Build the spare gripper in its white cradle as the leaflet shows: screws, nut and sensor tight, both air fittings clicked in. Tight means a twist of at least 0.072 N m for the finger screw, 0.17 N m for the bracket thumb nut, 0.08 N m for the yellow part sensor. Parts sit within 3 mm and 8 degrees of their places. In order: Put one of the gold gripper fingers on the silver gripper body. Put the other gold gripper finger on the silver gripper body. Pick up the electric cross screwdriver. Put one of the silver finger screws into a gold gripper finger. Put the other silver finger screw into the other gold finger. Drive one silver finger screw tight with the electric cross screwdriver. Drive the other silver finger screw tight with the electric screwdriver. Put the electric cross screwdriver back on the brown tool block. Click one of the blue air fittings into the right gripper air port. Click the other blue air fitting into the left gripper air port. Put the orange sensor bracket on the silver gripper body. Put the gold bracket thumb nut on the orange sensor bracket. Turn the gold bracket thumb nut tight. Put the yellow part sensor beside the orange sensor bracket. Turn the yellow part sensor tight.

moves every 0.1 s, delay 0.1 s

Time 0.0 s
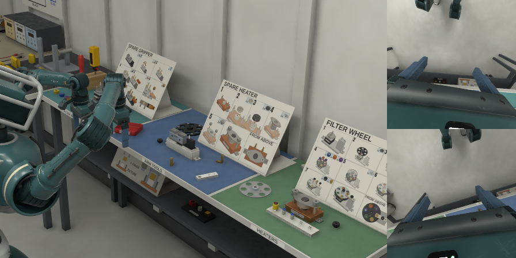C525 R435734735499600500445500584110e428693662 L392759800499600500446499584110e327715836

hold
R500498500 L500498500
R500493500e500493500 L500493500e500493500
R500487500e500486500 L500487500e500486500
R500481500e500481500 L500481500e500481500
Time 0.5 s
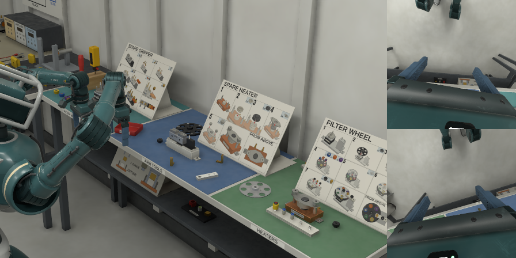C525 R436731735499600500445499584110e428690662 L392755800499600500446499584110e327712836

R500476500e499479501 L500476500e500479500
R500475500e499478501 L500475500e500478499
R499478500e500480500 L500478500e500479500
R500480500e501480500 L500480500e500480500
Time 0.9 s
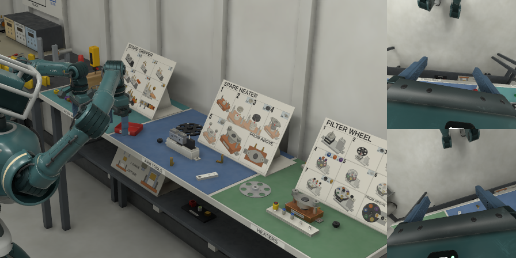C525 R435721735499600500445499584110e427680662 L392745800499600500446499584110e327702836

R500480500e500480500 L500480500e500480500
R500481500e500480500 L500481500e500480500
R500481500e500480500 L500481500e500480500
R500480500e500480500 L500479500e500480500
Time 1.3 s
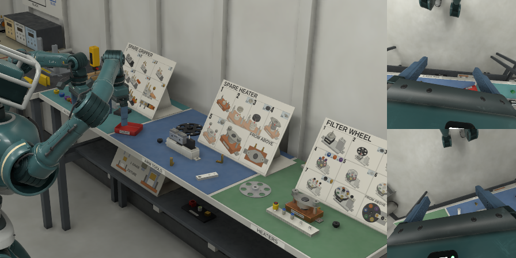C525 R435712735499600500445500584110e427672662 L392736800499600500446499584110e327693836

R500480500e500480500 L500480500e500480500
R500480500e500480500 L500481500e500480500
R500481500e500480500 L500481500e500480500
R500480500e500480500 L500480500e500480500
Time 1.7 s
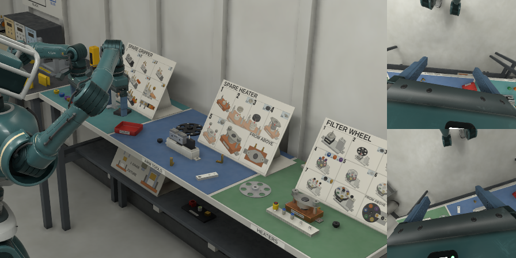C525 R435702735499600500445499584110e427663662 L392726800499600500446499584110e327684836

R500483500e501481499 L500483500e500481501
R500488500e501483499 L500488500e500484501
Re501491499 L500495500
hold
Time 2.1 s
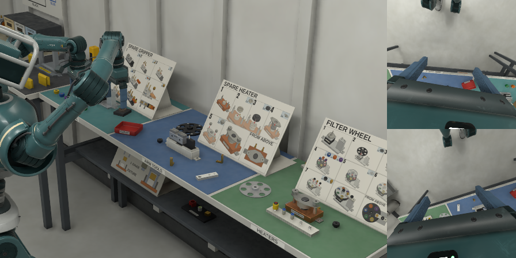C525 R435698735499600500445500584110e428656662 L392722800499600500446499584110e327678836

hold
hold
hold
R500499500
R500502499
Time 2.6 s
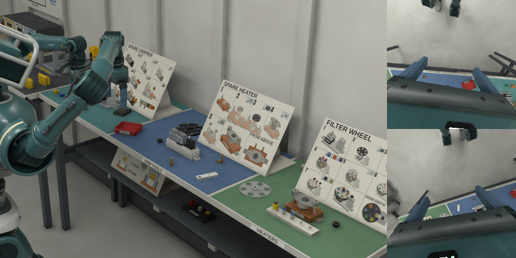C525 R435698735499600500445499584110e428656662 L392722800499600500446499584110e327678836

R500508497499499501500e507507498
R499518493498498502500e515516496
R499527489498498502500e520524492
R498532485498498502500e523531488
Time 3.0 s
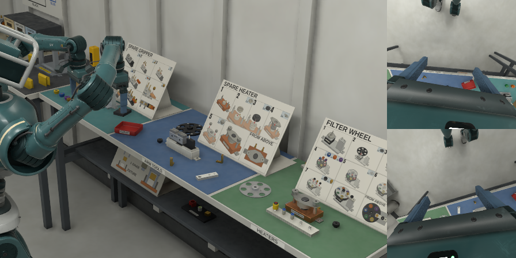C525 R435707732497600497443500582110e433663659 L392722800499600500446499584110e327678836

R498534482499498502500e523537486
R497536480e521541483
R498535479501500500500e517541481
R498532479501501499500e513539480
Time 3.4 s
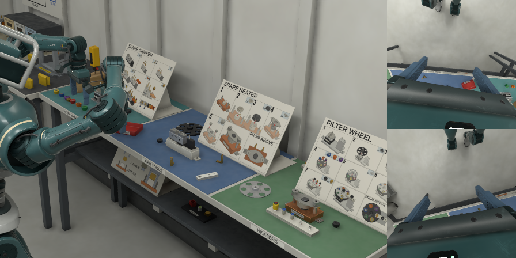C525 R434723723496600498442500582110e442680652 L392722800499600500446500584110e327678836

R498527480501503498500e508535481
R499521483502503497500e503528483
R500515488502502497500e501521486
R500508493e501512493
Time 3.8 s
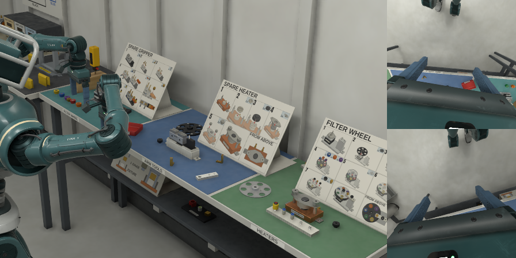C525 R433731716500600500445500583110e445693644 L392722800499600500446499584110e327678836

R500503497500501500500
R500501499
hold
hold
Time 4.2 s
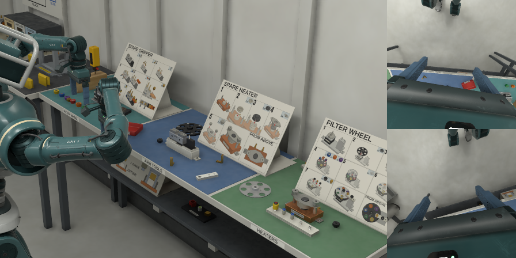C525 R433731715500600500446500584110e445694643 L392722800499600500446499584110e327678836

R501504491500507500460
R503508481500514500460
R506513469500522500460
R509517462500528500460
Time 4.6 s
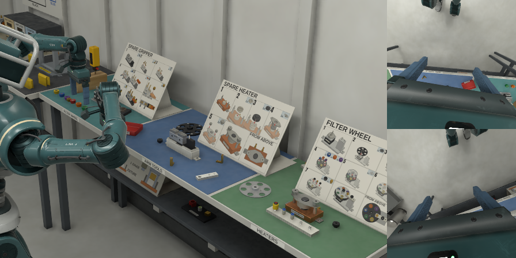C525 R435735708500600500463500593091e441697635 L392722800499600500446500584110e327678836

R509519458500531500460
R508518458500531500460
R508518459500531500460
R509519459500532500464
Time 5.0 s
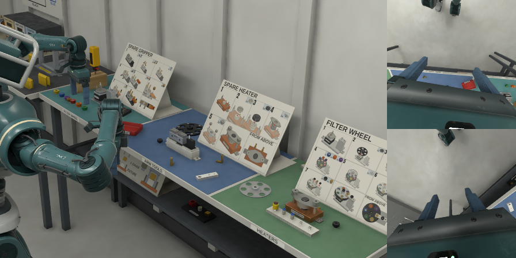C525 R439744687500600500517500599050e429706617 L392722800499600500446500584110e327678836

R509518458499531500500
R508518459499530501500
R508518459500531500500
R509519458500532500500e462515481
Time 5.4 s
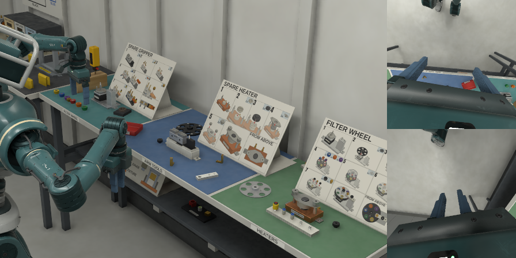C525 R443751671499600500556500583028e412713604 L392722800499600500446500584110e327678836

R509518458500531500500e464516484
R509518459500531500500e464513486
R509518458499531500500e467509489
R509518459499531500500e470506491
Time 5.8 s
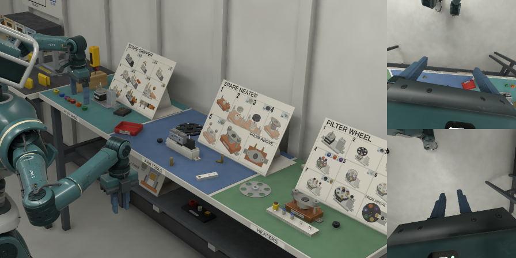C525 R447760652499600500588501548028e397719598 L392722800499600500446499584110e327677836

R508519459500531500500e473506494
R509518459500531499500e477504496
R509518458500531499500e479505497
R508518460500530500500
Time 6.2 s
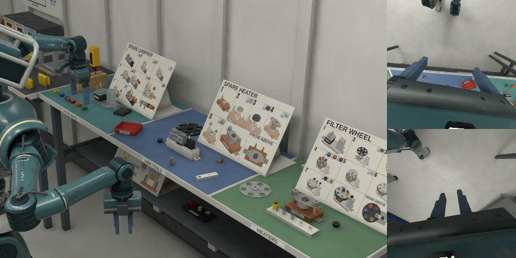C525 R451769632500600501600500496028e386721596 L392722800499600500446499584110e327678836

R507514468499524500500
R505511476499517500500
R503505488500509500500
R501501496
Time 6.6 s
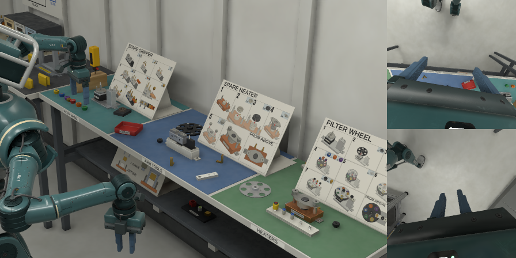C525 R453773623499600500597501474028e383721595 L392722800499600500446499584110e327678836

hold
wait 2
B502502500
B505505501
B508509501
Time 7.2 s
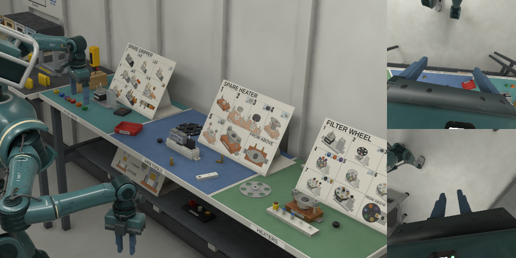C525 R453773624499600500597501474028e384721597 L392722800499600500446499584110e328678838

B510511502
B512513502
B514516502
B516519502
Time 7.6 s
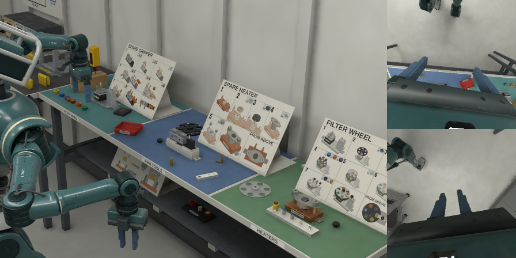C525 R454773631499600500597501475028e386721605 L393722808499600500445499584110e328678845

B519521503
B521523503
B523525503
B525527504
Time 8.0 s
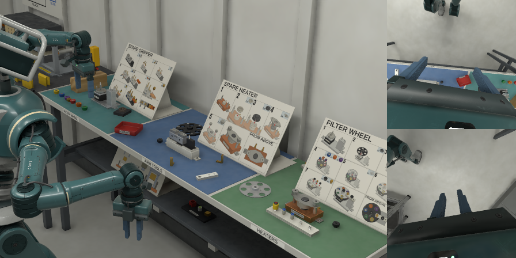C525 R458773647499600500597501476028e389721619 L394722823499600500445499583110e329678859

B526529504
B527531504
B529533504
B531534505
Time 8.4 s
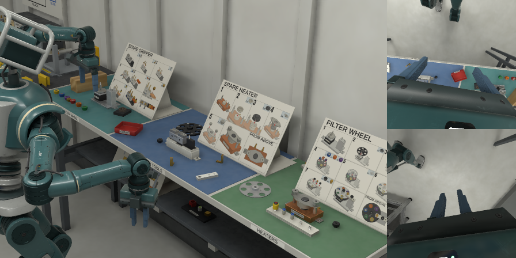C525 R461773664499600500597501477028e393721637 L395722839499600500444499583110e330678877

B532535505
B533536505
B534538505
B534538505
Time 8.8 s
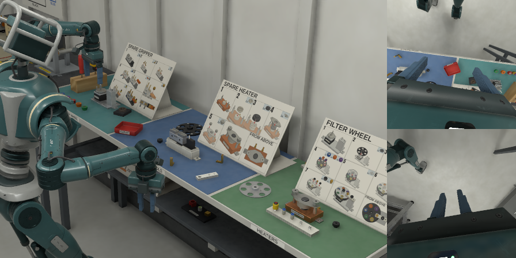C525 R465773690499600500598501479028e397721660 L397722864499600500442499582110e331678898

B535538505
B535539505
B535539505
B535539506
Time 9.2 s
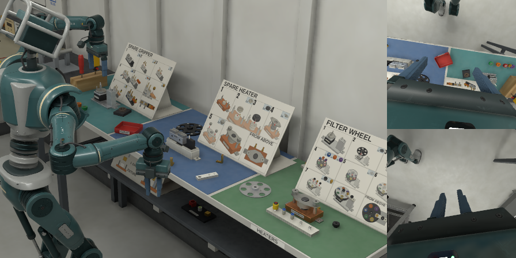C525 R469773712499600500598501480028e402721684 L398722885499600500441499581110e331678921

B535539506
B535539505
B535539505
B534538505
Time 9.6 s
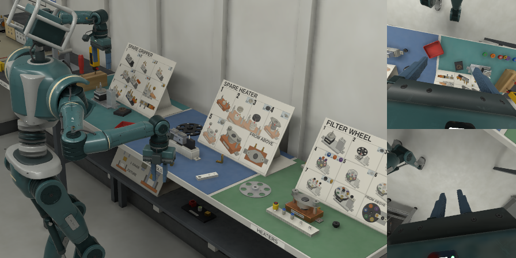C525 R473773741499600500598501482028e406721708 L399722913499600500440499580110e332678944

B533536505
B532535505
B530534505
B529533504
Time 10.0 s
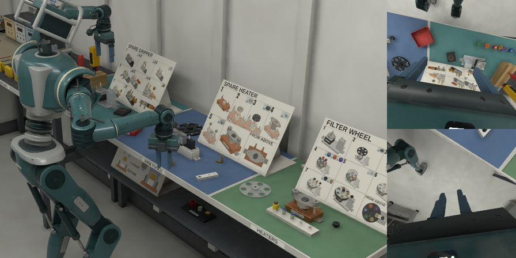C525 R476773761499600500599501483028e409721730 L399722932499600500438499579110e331678965

B528531504
B527529504
B525528504
B523526503
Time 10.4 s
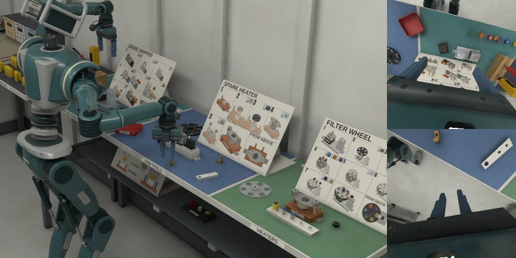C525 R478773781499600500599501484028e412721749 L399722951499600500438499578110e331678982

B521523503
B519521503
B517519503
B515516502
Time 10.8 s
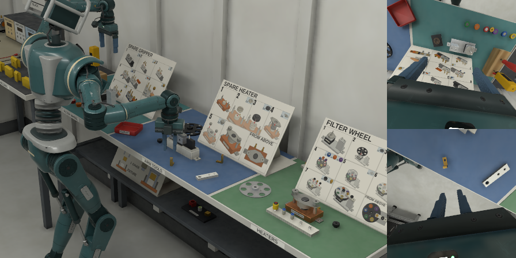C525 R479773796499600500599501485028e413721762 L399722965499600500437499577110e331678995

B512514502
B510511501
B508508501
B505505501
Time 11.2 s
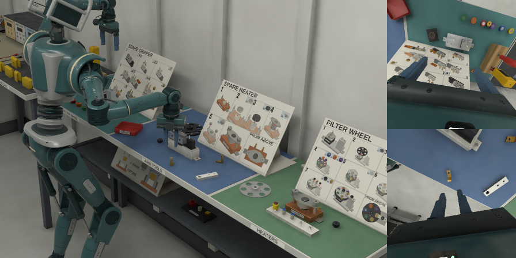C525 R480773804499600500599501486028e414721769 L399722973499600500436500577110e331678999

B503503501
hold
hold
hold
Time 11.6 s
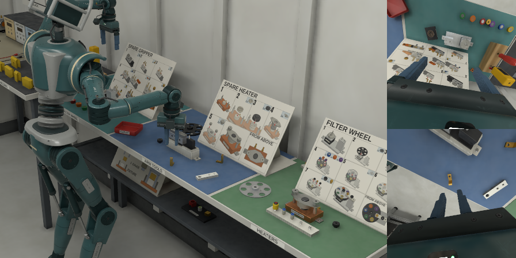C525 R480773806499600500599501486028e415721770 L399722974499600500436499577110e330678999

R499510502
R498520504
R498523504
R498521503500500499500
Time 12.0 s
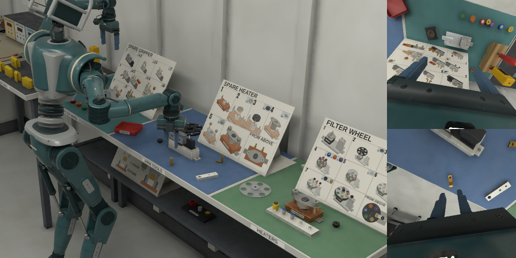C525 R480778807499600500599501486028e415721770 L399722974499600500436499577110e330678999

R498513502e498503500
R499504501
hold
hold
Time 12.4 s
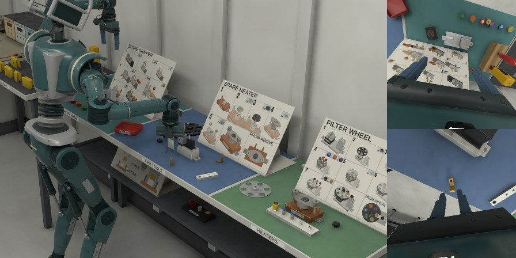C525 R479783808500600500599500486028e414721770 L399722974499600500436499577110e330678999

R500503500500501500500
R501506499500503500500
R501509498500505500500
R501512499500505500500
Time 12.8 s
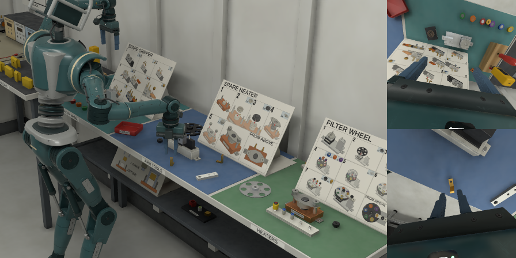C525 R479785807500600500598500482028e415721770 L399722974499600500436499577110e330678999

R501513499500503500500
R500513499500502500500
R500512500e500503500
R500511500
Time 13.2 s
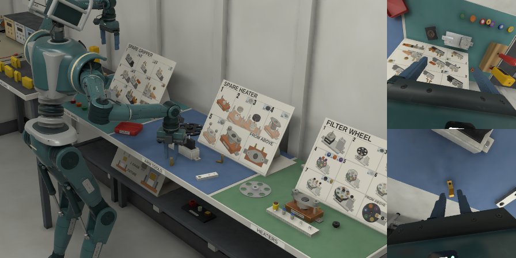C525 R479792807500600500598500478028e416722771 L399722974499600500436499577110e330678999

R501508501
R500504500
R500502500
hold
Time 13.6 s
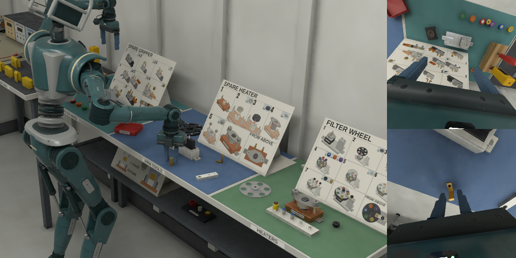C525 R480793807500600500598500478028e416722771 L399722974499600500436499577110e330678999

R500500500
R500500500500500500472
hold
hold
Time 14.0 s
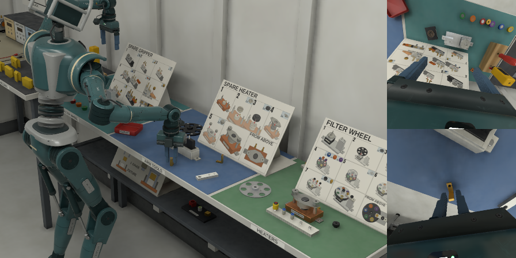C525 R480793807500600500598500478013e416722771 L399722974499600500436499577110e330678999

hold
hold
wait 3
R500498500
R500496500
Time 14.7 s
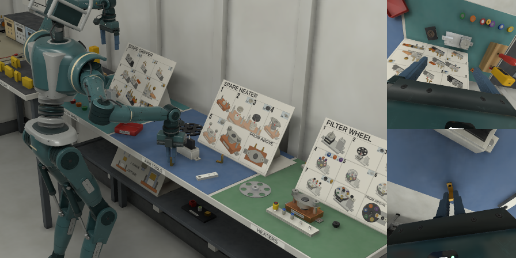C525 R480793807500600500598500478011e416722771 L399722974499600500436499577110e330678999

R499492500
R499488500
R500485500
R500483500
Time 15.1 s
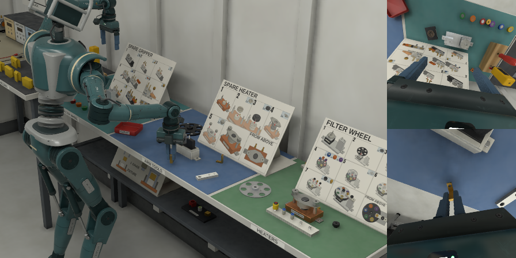C525 R479788807500600500598500478011e415721770 L399722974499600500436499577110e330678999

R500481501500502500500e496502499
R501481503500505500500e499503500
R502482506500511500500e504500501
R503485510500517500500e506500501
